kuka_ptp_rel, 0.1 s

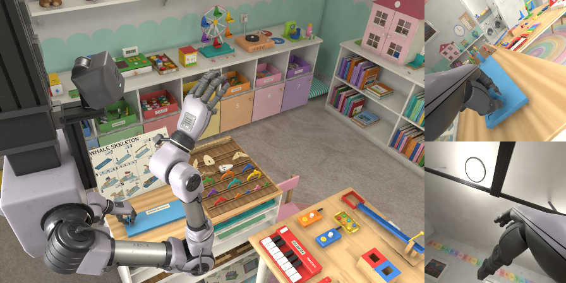R joints 57 6 132 -152 57 -170, 461 -76 909, 87 49 4, -3 -3 100, 96, tips 15 -12 123, 26 105 124, 5 106 125, -16 106 122, -40 102 103. L joints -47 4 107 1 -15 2, 201 290 45, 15 0 -99, -99 1 -15, 3, tips 15 -36 124, 21 -55 126, 5 -54 125, -12 -43 55, -28 -40 51. Torso joints 633. Base. Camera 167 -792 1388, 29 71 -64, 93 -36 2

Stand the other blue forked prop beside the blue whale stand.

L: GRIP(3.3)
